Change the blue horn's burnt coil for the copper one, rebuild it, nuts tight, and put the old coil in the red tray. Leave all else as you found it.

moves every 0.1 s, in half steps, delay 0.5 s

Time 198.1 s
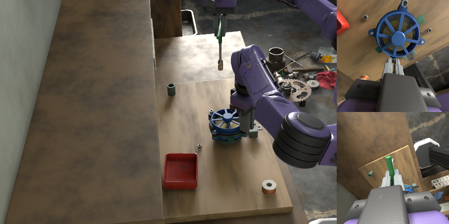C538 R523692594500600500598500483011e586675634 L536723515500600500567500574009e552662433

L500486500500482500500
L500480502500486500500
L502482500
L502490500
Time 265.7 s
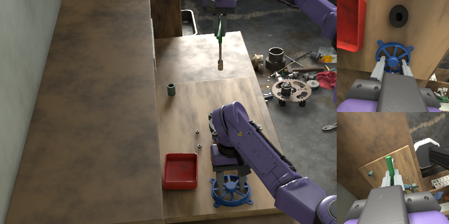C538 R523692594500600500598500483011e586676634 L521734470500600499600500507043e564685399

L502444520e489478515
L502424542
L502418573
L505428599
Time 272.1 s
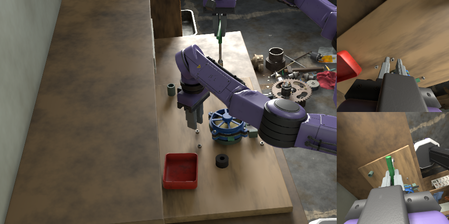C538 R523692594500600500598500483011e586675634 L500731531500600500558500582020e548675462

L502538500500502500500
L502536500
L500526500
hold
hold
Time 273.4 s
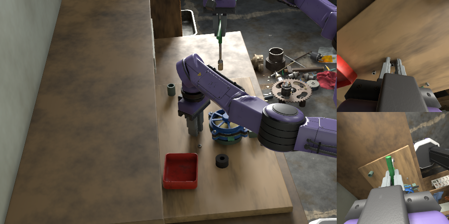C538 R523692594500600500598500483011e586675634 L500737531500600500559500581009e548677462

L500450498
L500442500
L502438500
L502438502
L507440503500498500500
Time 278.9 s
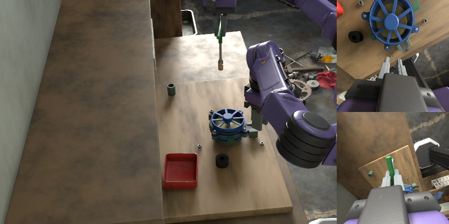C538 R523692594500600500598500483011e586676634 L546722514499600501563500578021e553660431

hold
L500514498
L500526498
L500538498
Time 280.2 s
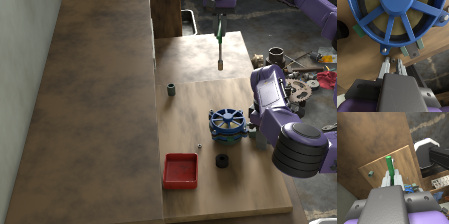C538 R523692594500600500598500483011e586676634 L548737513500600499560500580021e551666431

hold
hold
L500490500
L500474500e503494495
L500456500
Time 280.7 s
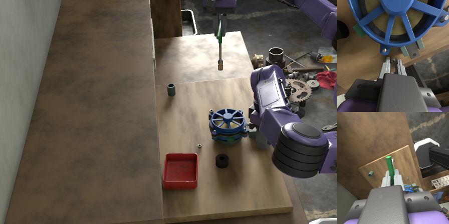C538 R523692594500600500598500483011e586676634 L548737513500600499560500580009e551666431

L500444500
L496434499500498500500
L490426502500494500500e516462499
L471430506500488500500e511470506
L444448513500484500500e502484520
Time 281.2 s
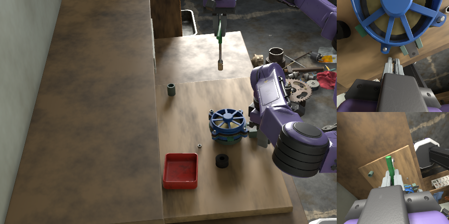C538 R523692594500600500598500483011e586676634 L548735513500600500560500580009e551665431

L432476516500484500500
L442510514500486500500
L465524507
hold
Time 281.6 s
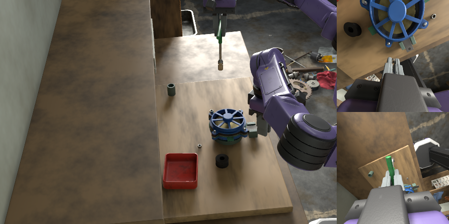C538 R523692594500600500598500483011e586676634 L547723513500600500558500581009e553660430

hold
hold
hold
hold
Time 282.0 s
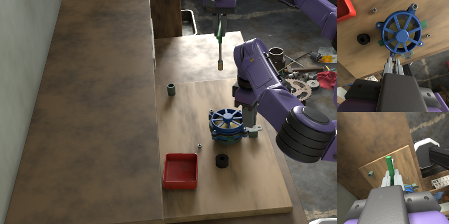C538 R523692594500600500598500483011e586676634 L537720515500600499550500586009e553658433

L502506500
L504510499
L504514499
L502512500
hold
L500502500502502500500
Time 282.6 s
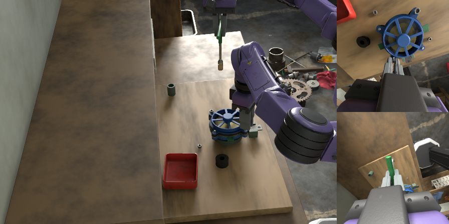C538 R523692594500600500598500483011e586676634 L536721515500600500550500587009e553659434

L500502500502514500500e495514497
L500502498500530500500
L498502498500542500500
L498502498500546500500e491524498
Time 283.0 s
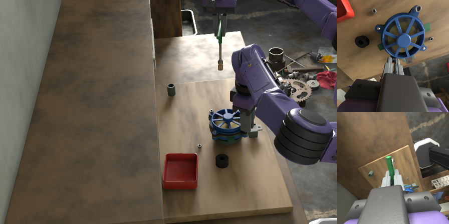C538 R523692594500600500598500483011e586676634 L536723515500600500550500587009e552660434

L498502498500546500500
L498502498500544500500
L498502498500532500500
hold
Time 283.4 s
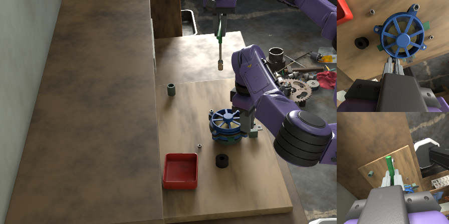C538 R523692594500600500598500483011e586676634 L536723515500600500556500583009e552661433

L500502500
hold
hold
L500502500500500500512
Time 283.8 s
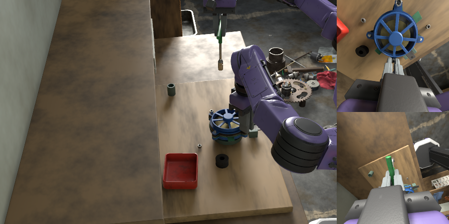C538 R523692594500600500598500483011e586676634 L536723515500600500576500565009e551665433

hold
L500502500
hold
L500490502
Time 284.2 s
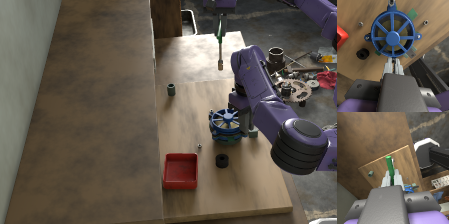C538 R523692594500600500598500483011e586676634 L536723515500600500581500559009e551665433

L501470504e503490504
L500458510500492500500
L499462516500476500500
L499474525500462500500
L500486531500456500500
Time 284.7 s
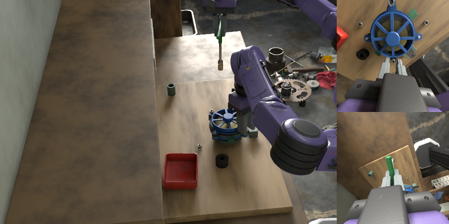C538 R523692594500600500598500483011e586676634 L536724515500600499581500559021e551665433

L500490533500454500500e505476534
L501492535500454500500e505480534
L499494535502454500500e505482536
L499496535502454500500e507482535
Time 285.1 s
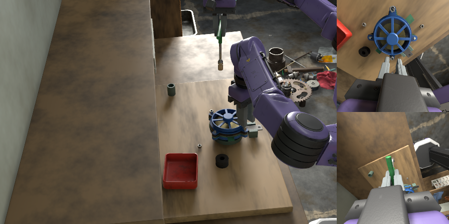C538 R523692594500600500598500483011e586676634 L535718517500600499576500565021e551662434

L499498535500454500500e507482537
L499500535500454500500e508482539
L499502535500454500500e508484539
L499504537502456502500e509486537
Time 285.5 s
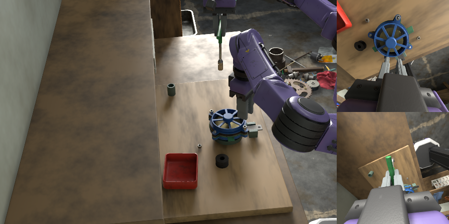C538 R523692594500600500598500483011e586675634 L535716523500600499555500584021e552657440

L499504535500456502500e509488537
L499504535500454502500e510488539
L499504535500454500500
L501506535502454500500
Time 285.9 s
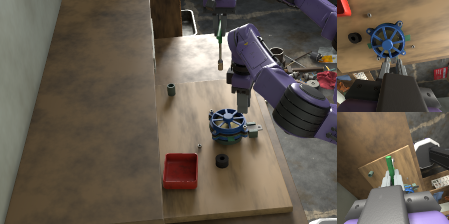C538 R523692594500600500598500483011e586676634 L535716529501600500529500596021e554654447

L499506535502456500500
L499506535502454500500
L499504535500454500500e512496540
L499506535500454500500e512498538
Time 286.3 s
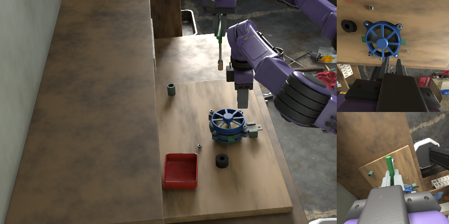C538 R523692594500600500598500483011e586676634 L535717535500600500502500600021e555652454

L499506535500454502500e512500538
L500510533500454502500
L500512529500454500500
L500518522502456500500
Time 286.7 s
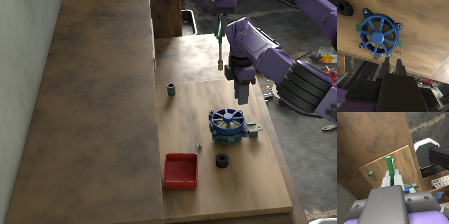C538 R523692594500600500598500483011e586676634 L535718542501600500474500597021e558650461

L499526515502456500500
L501538506502456502500
L500544502500458500500e500506512
L500548498500466500500e496510509
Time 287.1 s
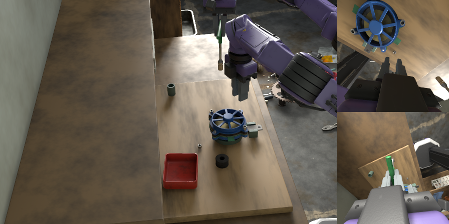C538 R523692594500600500598500483011e586676634 L534719548500600500448500585021e560649468

L500540500500476500500e495512507
L502526498
hold
hold
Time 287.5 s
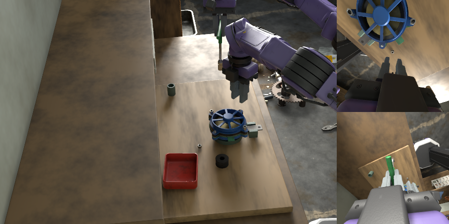C538 R523692594500600500598500483011e586676634 L534724550500600501427500568021e562649473

hold
hold
L500512500
L500526500
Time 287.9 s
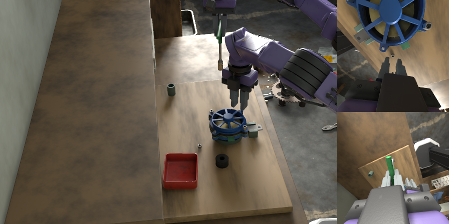C538 R523692594500600500598500483011e586676634 L534731550500600501418500557021e561651474

L500538500
L500536498498502500500
L500524498
L500512498
hold
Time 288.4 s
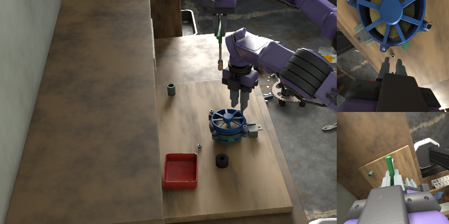C538 R523692594500600500598500483011e586676634 L534731550500600501418499558021e561651474

hold
hold
L500498500500500500479
hold
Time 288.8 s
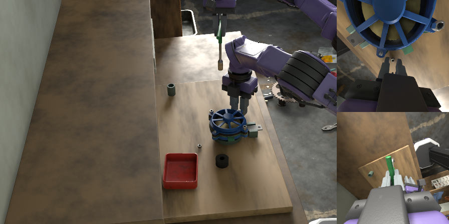C538 R523692594500600500598500483011e586676634 L534737550500600500419500558021e561653475

hold
L502500500
L502490500
L502470500
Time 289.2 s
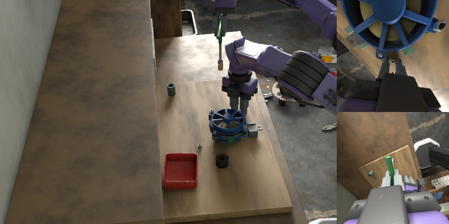C538 R523692594500600500598500483011e586676634 L534737550500600500419500558018e561653476

L500448500e504484489
L500436498
L500432498
L499430496
L500438480500496498500
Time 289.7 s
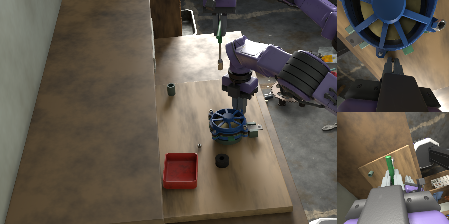C538 R523692594500600500598500483011e586676634 L534737550500600500419500558009e561653476

L500454451500490500500e506464450
L501480433500484500500e502468438
L500508437500484500500
L500522457500488498500
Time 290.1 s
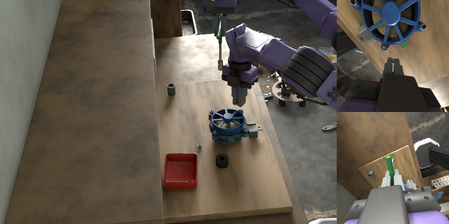C538 R523692594500600500598500483011e586676634 L534726550500600500419500558009e562650474

L500520482
hold
hold
hold
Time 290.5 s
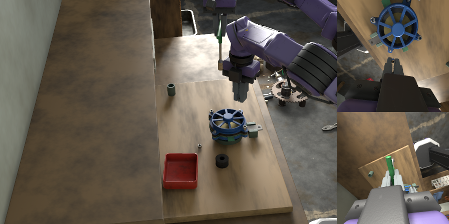C538 R523692594500600500598500483011e586676634 L534719542499600500415499553009e563644467

L502504500
L502508500500498502500
L502512500
L500510500
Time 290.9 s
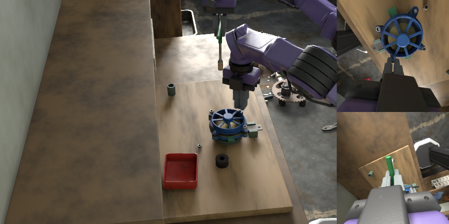C538 R523692594500600500598500483011e586676634 L534722538500600500413500550009e563643463

L500508500
L500504500500502500500
L502500498500516500500
L502500498500530500500
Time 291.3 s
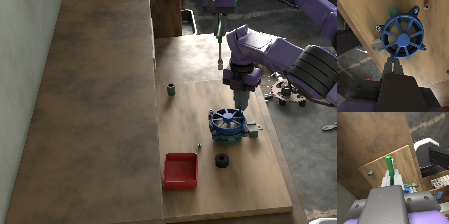C538 R523692594500600500598500483011e586676634 L534723538500600500413500549009e563643463

L502500498500542500500e484516489
L502500498500546500500
L502500498500546500500
L502500498500544500500
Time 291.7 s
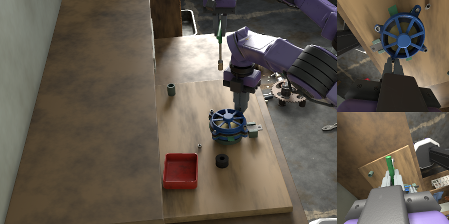C538 R523692594500600500598500483011e586676634 L534724538500600500413500550009e563643464

L502500498500530500500
hold
hold
hold
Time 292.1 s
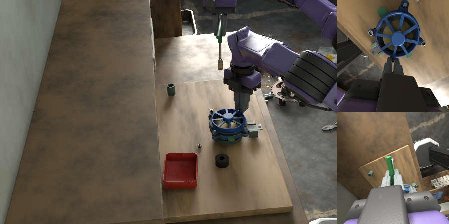C538 R523692594500600500598500483011e586676634 L535724538500600500428500569009e561645462

L500500498498500500512
hold
hold
hold
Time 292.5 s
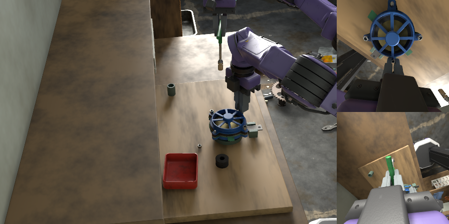C538 R523692594500600500598500483011e586676634 L535724538500600500440500580009e560646461

L500496500
L500482500
L497466496502498500500e502494491
L476456480502494500500e502492479
L454458462500486500500e498496470
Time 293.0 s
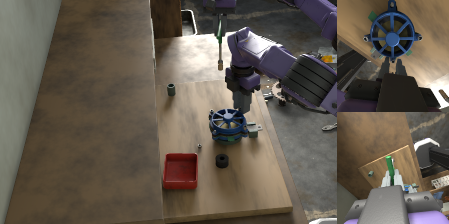C538 R523692594500600500598500483011e586676634 L535724538500600499440500580021e560646461

L427472443500480500500
L415488433500476500500
L408498429500476500500
L406504427500476500500e484518469
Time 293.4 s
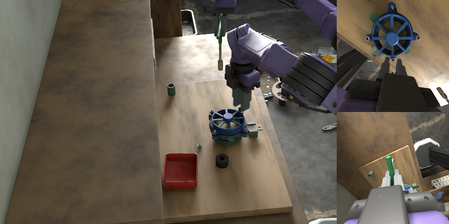C538 R523692594500600500598500483011e586676634 L534720538500600500440500580021e560645461

L406510429500476500500e480526473
L411522430500476500500e477532476
L430544447500482500500
L454564464498486500500
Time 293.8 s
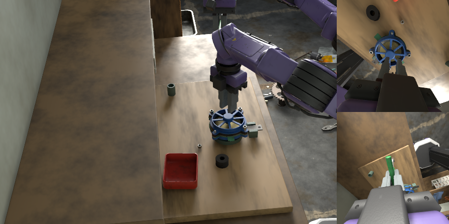C538 R523692594500600500598500483011e586676634 L522716528500600500431500572021e560645455

L481568485498492502500
L495560495
L500536500500498502500
hold
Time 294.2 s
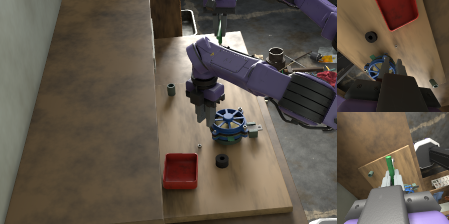C538 R523692594500600500598500483011e586676634 L506718516500600500421500562021e556649450

L500502500
hold
hold
hold
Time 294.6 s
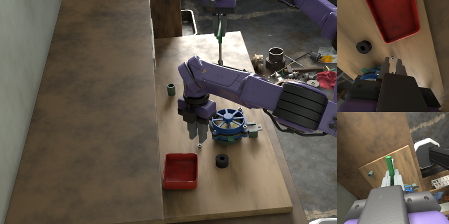C538 R523692594500600500598500483011e586676634 L502729513500600499418500558021e554654450

L500512500e495510497
L500526500e491518498
L500538500
L500538500
L500526500
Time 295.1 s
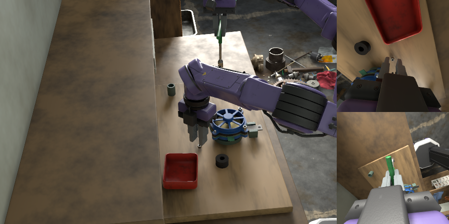C538 R523692594500600500598500483011e586676634 L502730513500600500418500557021e553655450

L502514500
hold
hold
hold
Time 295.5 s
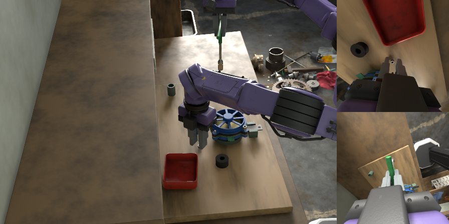C538 R523692594500600500598500483011e586676634 L502735513500600500418500557021e552657449

hold
hold
L500498500502500498479
hold
hold
